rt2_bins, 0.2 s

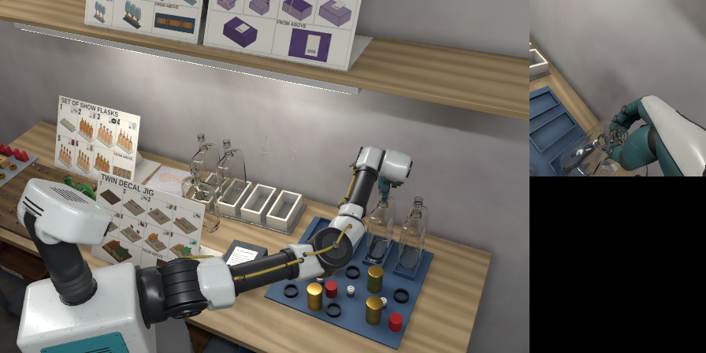R 378 -777 271, 0 1 -100, 93 -37 0, 17, tips 15 31 124, 24 63 125, 6 62 126, -10 40 60, -21 40 54. Base. Camera -670 -276 1328, 75 -11 -65, -21 -97 -8

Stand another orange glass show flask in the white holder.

0 133 132 137 128 128 128 249 129 133 126 128 126 128 128 126 127 128 128 127 128 129 127 128 128 128
